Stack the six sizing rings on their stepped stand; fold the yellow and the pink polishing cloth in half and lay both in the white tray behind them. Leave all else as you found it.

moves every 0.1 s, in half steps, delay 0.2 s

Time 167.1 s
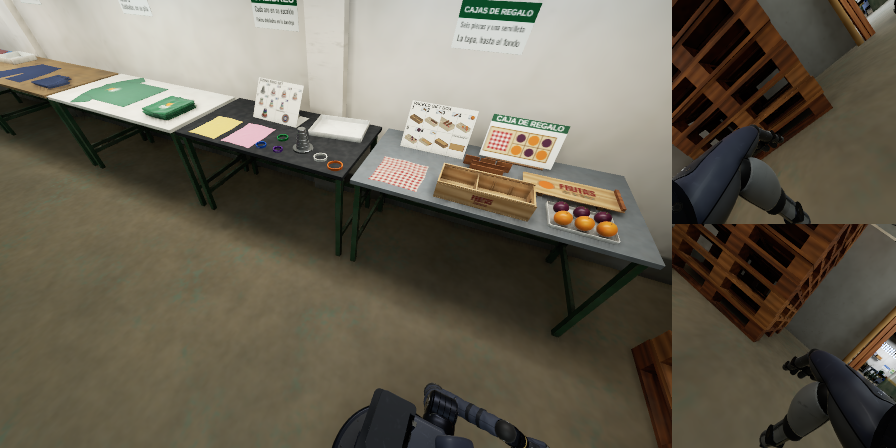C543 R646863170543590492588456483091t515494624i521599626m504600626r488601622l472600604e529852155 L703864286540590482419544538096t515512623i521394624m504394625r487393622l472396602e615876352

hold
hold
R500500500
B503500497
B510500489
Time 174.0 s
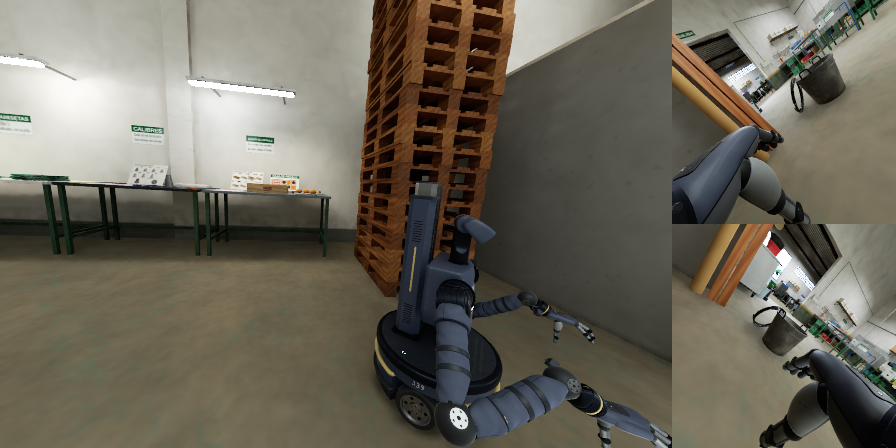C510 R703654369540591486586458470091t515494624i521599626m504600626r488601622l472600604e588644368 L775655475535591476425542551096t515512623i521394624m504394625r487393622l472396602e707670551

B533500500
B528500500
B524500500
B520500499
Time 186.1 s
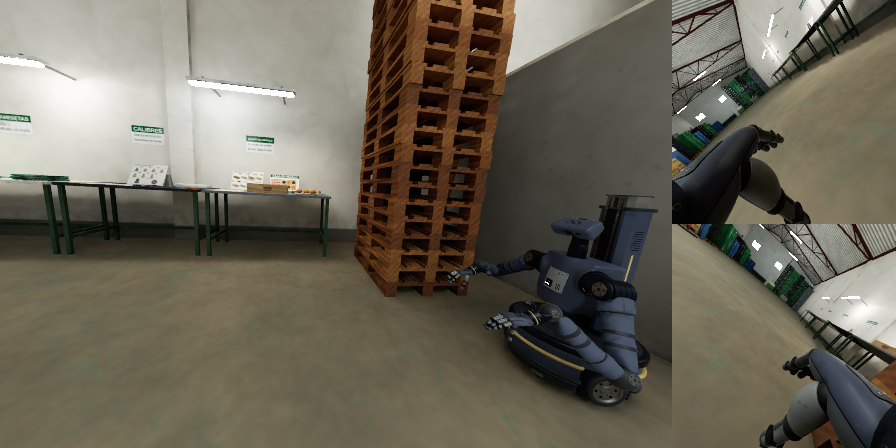C510 R719654610458591494410458488091t515494624i521599626m504600626r488601622l472600604e828643661 L701655484458591506590542487096t515512623i521394624m504394625r487393622l472396602e802670445

B426498499
B427499498
B429499497
B432499498
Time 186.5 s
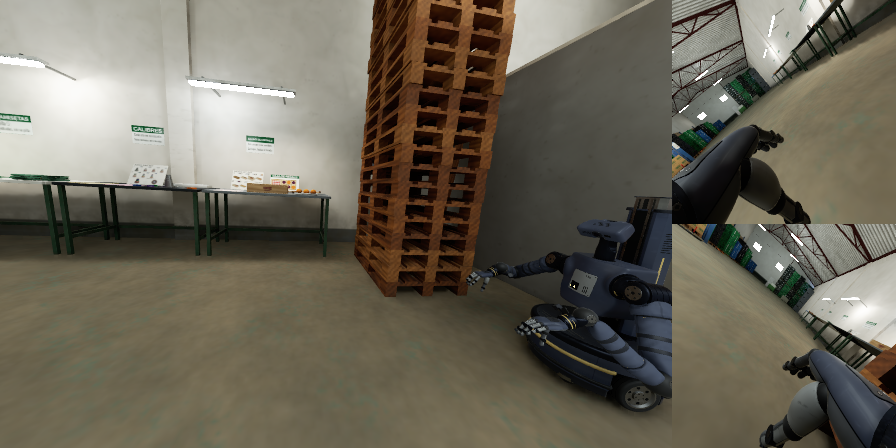C510 R746654606458591494410458488091t515494624i521599626m504600626r488601622l472600604e850643658 L729655479458591506590542488096t515512623i521394624m504394625r487393622l472396602e826670442

B435499498
B439499498
B443499498
L500500500 B447499498
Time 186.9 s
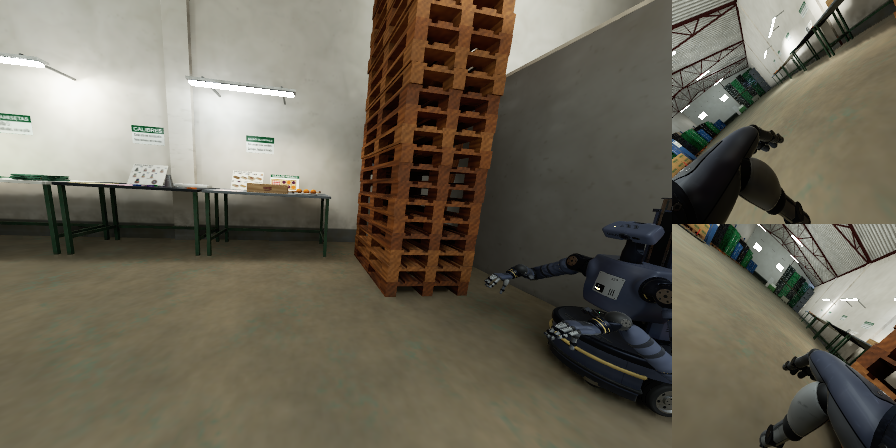C510 R775654602458591494410458488091t515494624i521599626m504600626r488601622l472600604e880643654 L758655476458591506590542488096t515512623i521394624m504394625r487393622l472396602e855670438

B452499497
B459499497
B465499498
B471500498
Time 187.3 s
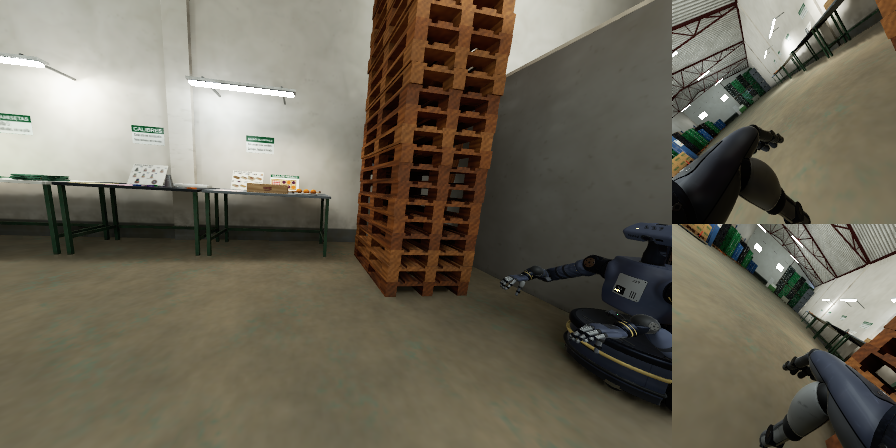C510 R798654599458591494410458488091t515494624i521599626m504600626r488601622l472600604e902643651 L781655473458591506590542488096t515512623i521394624m504394625r487393622l472396602e878670435

B477500497
B485500498
B492500500
hold
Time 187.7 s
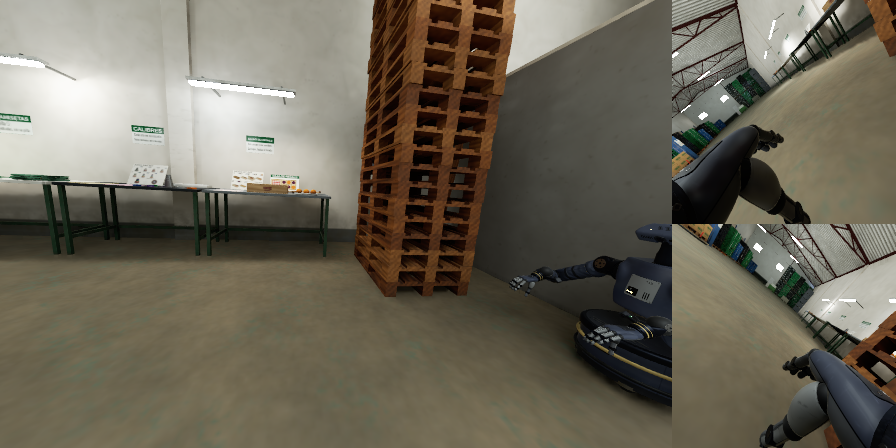C510 R811654598458591494410458488091t515494624i521599626m504600626r488601622l472600604e915643649 L793654471458591506590542487096t515512623i521394624m504394625r487393622l472396602e891670433

hold
hold
hold
hold
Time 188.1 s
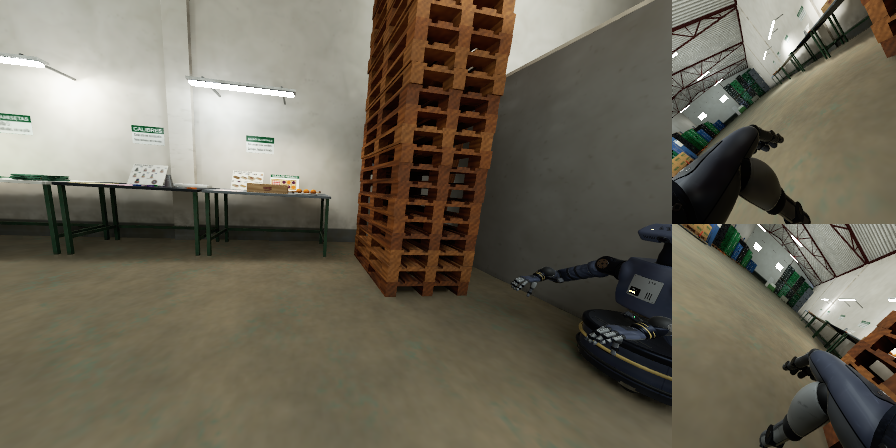C510 R813654598458591494410458489091t515494624i521599626m504600626r488601622l472600604e918643649 L795655472458591506590542487096t515512623i521394624m504394625r487393622l472396602e892670433

hold
hold
hold
hold
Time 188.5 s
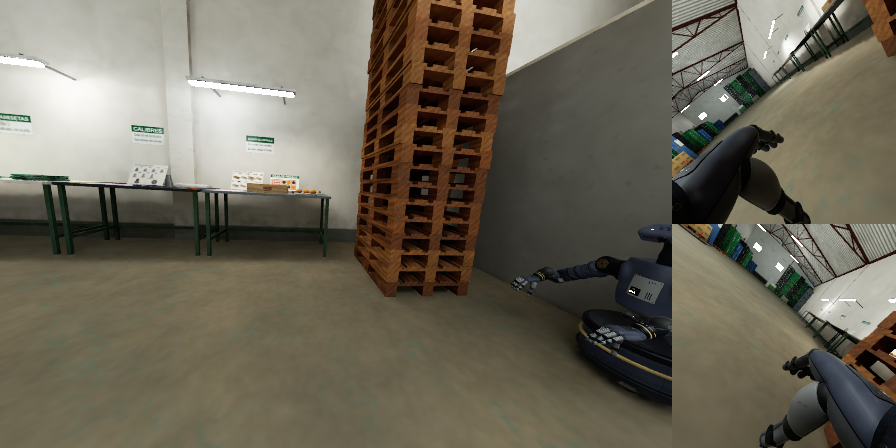C510 R813654597458591494410458488091t515494624i521599626m504600626r488601622l472600604e918643649 L795655471458591506590542487096t515512623i521394624m504394625r487393622l472396602e892670433

R494502502500502500500
R476508505498506502500
R452514506498510504500
R428522503496512504500
R412528492496514504500
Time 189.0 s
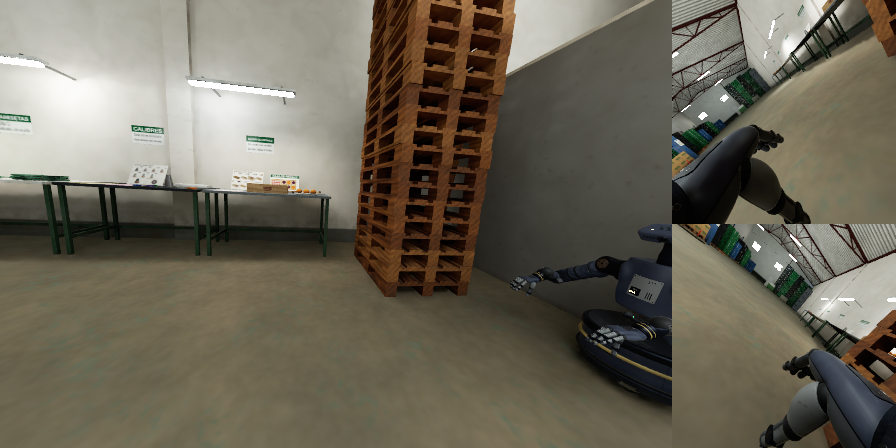C510 R810655598457590495410457490091t515494624i521599626m504600626r488601622l472600604e916645648 L795655471458591506590542487096t515512623i521394624m504394625r487393622l472396602e893670433

R405530480498514504500e423544437
R405528464502512504500e417536430
R412522454504510504500e421528431
R426516451
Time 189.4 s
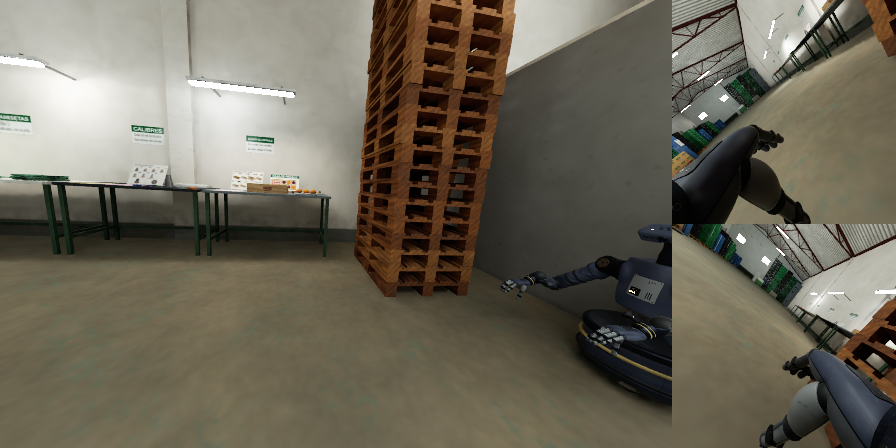C510 R793661596455589497411455500091t515494624i521599626m504600626r488601622l472600604e903654637 L795655471458591506590542487096t515512623i521394624m504394625r487393622l472396602e893670433

R448508460504504502500
R471502475
R488500490
hold
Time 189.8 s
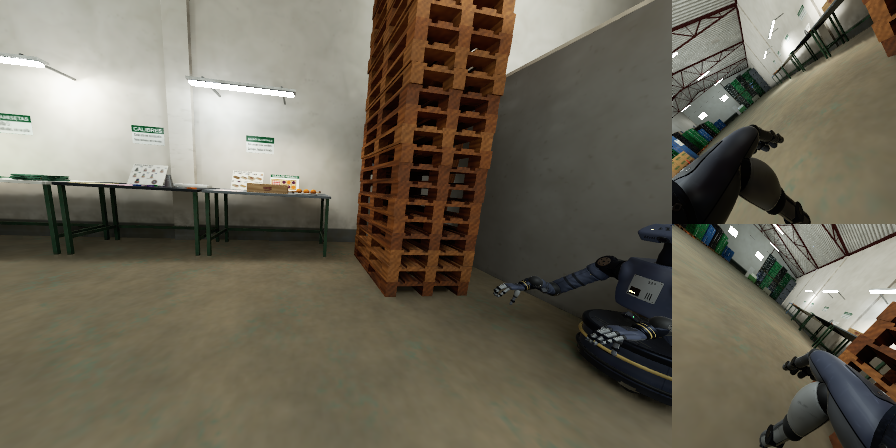C510 R777664587454589501411454503091t515494624i521599626m504600626r488601622l472600604e888658624 L795655471458591506590542487096t515512623i521394624m504394625r487393622l472396602e892670433

R500500500
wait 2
L496498506
L489494522502504502500e482492495
L478490539504506502500e469484487
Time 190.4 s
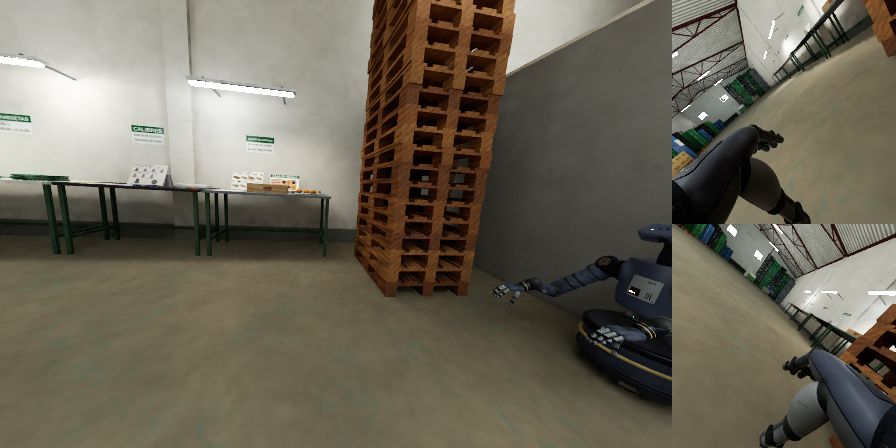C510 R776664586453588502412453503091t515494624i521599626m504600626r488601622l472600604e887659622 L795655471458591506590542487096t515512623i521394624m504394625r487393622l472396602e892670433

L472488553504508504500e455476482
L467488565504508504500e443470480
L465490569504508504500e437462477
L465494565502508504500e437456475
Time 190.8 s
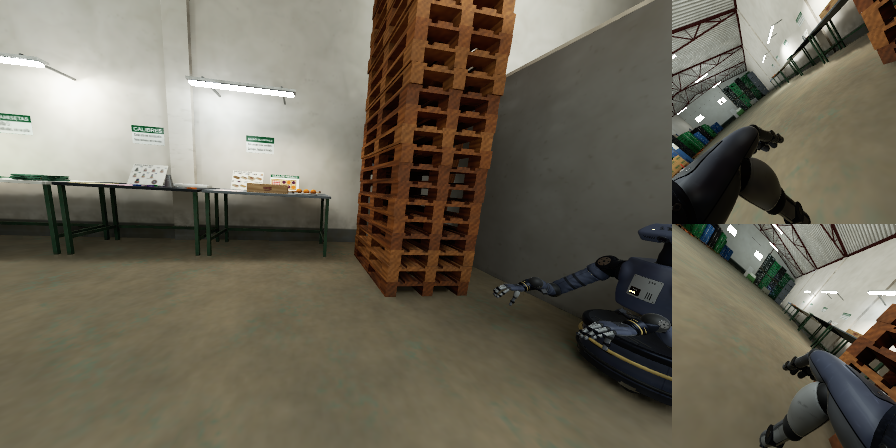C510 R776664586453588502412453503091t515494624i521599626m504600626r488601622l472600604e887659622 L790653480457590510588544484096t515512623i521394624m504394625r487393622l472396602e883665430

L470502557500508504500e441452474
L472506545e447450474
L475510531500502502500e455452476
L477510517498502502500e465458479
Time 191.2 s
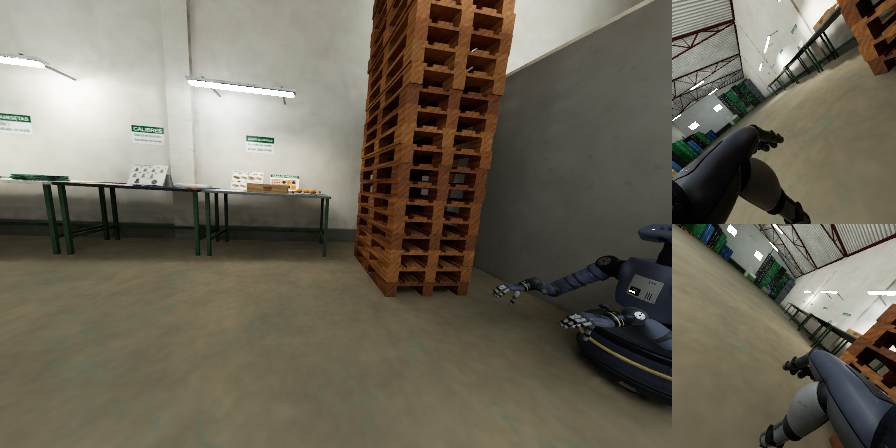C510 R776664586453588502412453503091t515494624i521599626m504600626r488601622l472600604e887659622 L784652492455588512586547480096t515512623i521394624m504394625r487393622l472396602e872658426

L484510509498500500500e475466483
L490506504e486478489
L496502502500500500500e494490496
hold
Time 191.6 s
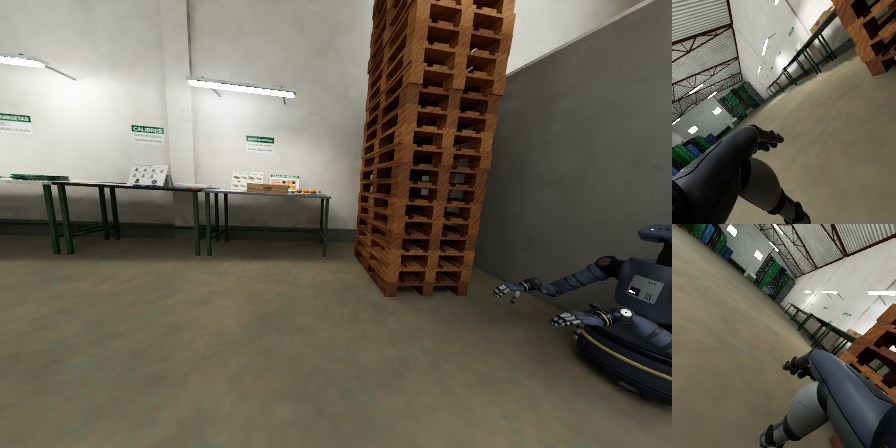C510 R776664586453588502412453503091t515494624i521599626m504600626r488601622l472600604e887658622 L779654497455588511586547479096t515512623i521394624m504394625r487393622l472396602e864648422

hold
hold
hold
Re505520472
Re510538446
